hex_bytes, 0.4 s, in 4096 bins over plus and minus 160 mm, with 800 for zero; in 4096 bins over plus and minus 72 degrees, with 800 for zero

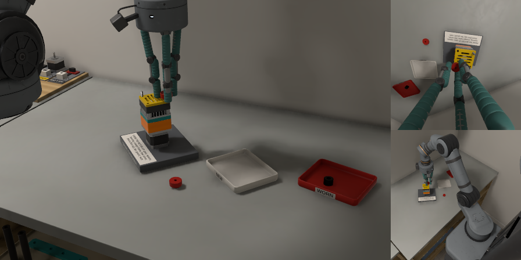R -72 392 939, 0 100 -1, -95 0 30, 23. Base. Camera 535, -1 46 89, 100 3 0

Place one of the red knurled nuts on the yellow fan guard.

7FF8018048007FDDA5E62800800800
